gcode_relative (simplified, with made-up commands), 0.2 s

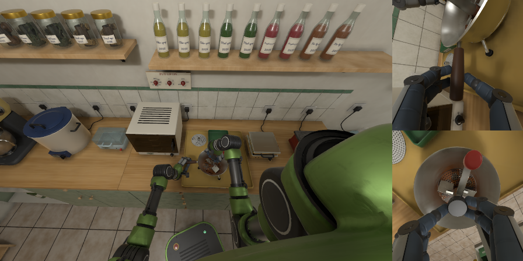R 443 -284 1039, -1 -1 -100, -82 -57 1, 23, tips 0 -22 144, 12 20 146, -12 17 145. L 502 -140 983, 48 -76 -44, -46 21 -86, 16, tips 0 18 145, 12 -17 146, -12 -15 146. Base. Camera 103 -30 1824, 58 -24 -78, -38 -92 0

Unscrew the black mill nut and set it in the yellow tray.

T1 G91 G1 X0.4 Y0.4 Z0.0 A-0.2 B-0.2 C23.3 S8.4
T1 M100 (thumb) 0.0 0.4 -0.1
T1 M100 (index) 0.0 0.5 0.0
T2 G91 G1 X0.0 Y0.0 Z0.0 A0.0 B0.0 C0.0 S1.3
